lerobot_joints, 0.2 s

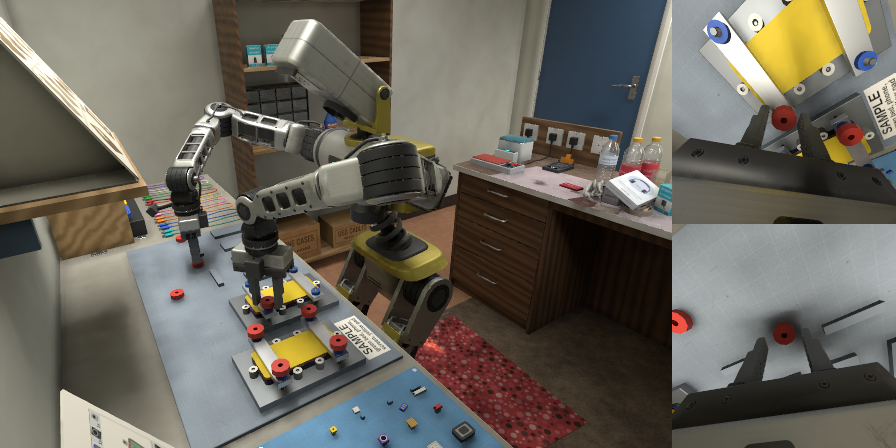R joints 111 45 -122 104 -79 71 -112, 442 -212 898, 0 0 -100, -25 -97 0, 46. L joints 118 35 -122 115 -74 68 110, 389 135 927, 0 0 -100, -64 77 0, 39. Torso joints 373. Base. Camera 648 832 1425, -48 -77 -42, -84 54 -3
{"right_j1.pos": 111.1, "right_j2.pos": 44.5, "right_j3.pos": -121.7, "right_j4.pos": 103.7, "right_j5.pos": -78.8, "right_j6.pos": 70.9, "right_j7.pos": -112.4, "right_grip.pos": 42, "left_j1.pos": 118.4, "left_j2.pos": 35.5, "left_j3.pos": -122.0, "left_j4.pos": 114.9, "left_j5.pos": -74.3, "left_j6.pos": 68.1, "left_j7.pos": 109.7, "left_grip.pos": 35, "t1.pos": 373.2, "forward.pos": 0.0, "left.pos": 0.0, "turn_left.pos": 0.0}

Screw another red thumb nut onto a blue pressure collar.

{"right_j1.pos": 111.0, "right_j2.pos": 44.6, "right_j3.pos": -121.8, "right_j4.pos": 103.7, "right_j5.pos": -78.9, "right_j6.pos": 70.7, "right_j7.pos": -112.4, "right_grip.pos": 42, "left_j1.pos": 120.8, "left_j2.pos": 34.4, "left_j3.pos": -125.0, "left_j4.pos": 115.0, "left_j5.pos": -72.7, "left_j6.pos": 65.4, "left_j7.pos": 138.3, "left_grip.pos": 35, "t1.pos": 374.0, "forward.pos": -0.1, "left.pos": 0.0, "turn_left.pos": 0.0}
